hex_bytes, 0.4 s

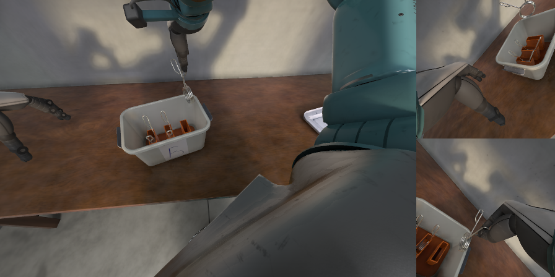R -66 185 376, -3 99 11, -28 -12 95, 0, tips 15 40 124, 17 49 125, 7 44 68. L -376 255 197, 0 100 0, -7 0 -100, 96, tips 15 12 123, 21 -106 124, 4 -106 125. Base. Head -40 54. Camera 491, 0 81 58, 100 0 0

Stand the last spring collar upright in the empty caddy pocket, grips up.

91B6E47CD7FC7E5961FFF800800800800800800800800800800800800800800800000800800800800800800800800800800800800800800
